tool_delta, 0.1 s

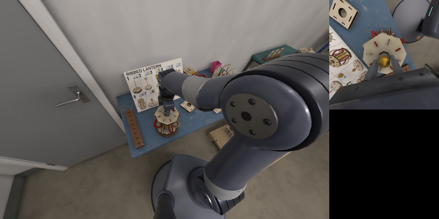R 14 515 339, 0 100 0, 18 -1 -98, 37. Base. Camera 716, 0 83 56, 100 0 0

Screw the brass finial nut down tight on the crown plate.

R500501500500500444500 B500500500
